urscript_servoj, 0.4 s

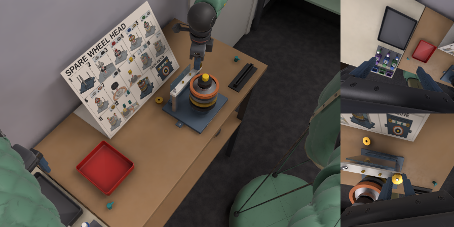R joints 97 38 -111 125 -95 73 70, 588 -74 1008, -1 0 -100, 28 -96 0, 27. L joints -30 117 20 101 111 -73 19, 708 594 1185, 0 0 -100, 0 -100 0, 110. Torso joints 776. Camera 298 659 1903, 26 -47 -84, -88 -47 -1
servoj([1.6940, 0.6691, -1.9343, 2.1848, -1.6577, 1.2787, 1.2291]) # right
rq_move(193) # right
servoj([-0.5271, 2.0449, 0.3427, 1.7589, 1.9389, -1.2746, 0.3375]) # left
rq_move(0) # left
set_torso([0.776])

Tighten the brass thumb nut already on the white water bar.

servoj([1.6903, 0.6703, -1.9249, 2.1873, -1.6560, 1.2847, 1.5680]) # right
rq_move(255) # right
servoj([-0.5244, 2.0452, 0.3435, 1.7572, 1.9409, -1.2786, 0.3358]) # left
set_torso([0.773])
